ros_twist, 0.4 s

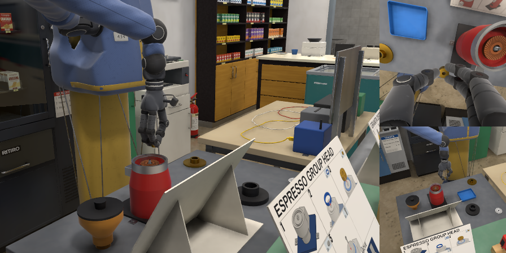R 632 -264 193, 0 -1 -100, 28 -96 1, 10, tips 0 -18 175, 15 14 177, -15 15 177. Base. Camera 1568 -1037 588, -68 68 -28, 71 71 0

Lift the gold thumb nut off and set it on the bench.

twist: {linear: {x: -0.104, y: 0.111, z: -0.222}, angular: {x: 0.01, y: -0.01, z: -0.19}}
gripper: {position: 0.000}
thumb: {thumb_x: 0.000, thumb_y: 0.000, thumb_z: 0.000}
index: {index_x: 0.000, index_y: 0.000, index_z: 0.000}
middle: {middle_x: 0.000, middle_y: 0.000, middle_z: 0.000}
cmd_vel: {linear: {x: 0.000, y: 0.000}, angular: {z: 0.000}}
